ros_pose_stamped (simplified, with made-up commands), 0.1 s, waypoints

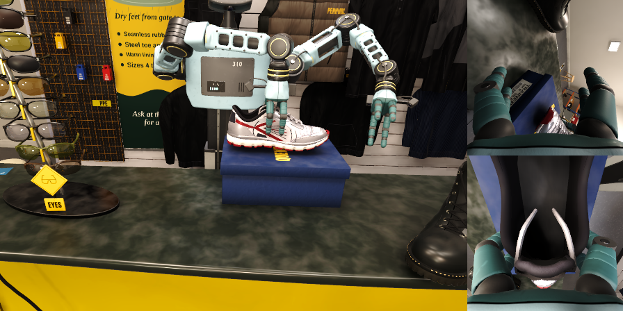R 411 153 204, 0 -1 -100, -100 2 0, 67, tips 19 -42 131, 19 42 131, -19 45 132, -19 -44 132. L 432 460 204, 74 -27 -62, 57 -24 78, 112, tips 19 66 131, 19 -66 131, -19 -66 131, -19 66 131. Camera 1282 39 481, -92 0 -40, -1 100 3
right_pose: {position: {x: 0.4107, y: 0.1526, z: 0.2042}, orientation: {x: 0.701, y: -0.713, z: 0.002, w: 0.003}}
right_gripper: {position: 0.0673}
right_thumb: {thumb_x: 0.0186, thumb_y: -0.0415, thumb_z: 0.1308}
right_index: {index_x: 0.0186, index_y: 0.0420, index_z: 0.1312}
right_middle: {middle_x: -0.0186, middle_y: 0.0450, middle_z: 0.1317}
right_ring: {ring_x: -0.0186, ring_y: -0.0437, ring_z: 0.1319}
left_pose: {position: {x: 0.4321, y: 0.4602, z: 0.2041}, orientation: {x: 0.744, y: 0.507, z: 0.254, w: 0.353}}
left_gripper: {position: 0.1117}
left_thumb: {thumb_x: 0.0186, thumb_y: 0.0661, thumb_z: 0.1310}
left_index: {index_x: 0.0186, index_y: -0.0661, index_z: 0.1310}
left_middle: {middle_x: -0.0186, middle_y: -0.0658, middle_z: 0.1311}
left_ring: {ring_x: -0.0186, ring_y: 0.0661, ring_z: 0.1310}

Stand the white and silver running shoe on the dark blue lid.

right_pose: {position: {x: 0.4097, y: 0.1538, z: 0.2049}, orientation: {x: 0.703, y: -0.711, z: -0.001, w: 0.001}}
right_gripper: {position: 0.0526}
right_thumb: {thumb_x: 0.0186, thumb_y: -0.0195, thumb_z: 0.1280}
right_index: {index_x: 0.0186, index_y: 0.0071, index_z: 0.1239}
right_middle: {middle_x: -0.0186, middle_y: 0.0085, middle_z: 0.1253}
right_ring: {ring_x: -0.0186, ring_y: -0.0081, ring_z: 0.1253}
left_pose: {position: {x: 0.4322, y: 0.4598, z: 0.2042}, orientation: {x: 0.745, y: 0.510, z: 0.248, w: 0.351}}
left_middle: {middle_x: -0.0186, middle_y: -0.0653, middle_z: 0.1314}
